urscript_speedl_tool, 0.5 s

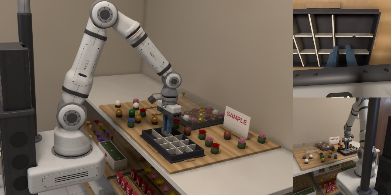R 123 557 1274, 0 100 0, -55 0 84, 16. Base. Camera 1404, 2 31 95, 100 -6 0

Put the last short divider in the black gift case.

speedl(in_tool([-0.102, 0.137, -0.012, 0.00, -0.01, -0.66]), a=5)
rq_move(217)
set_base([0.000, 0.000, 0.000])
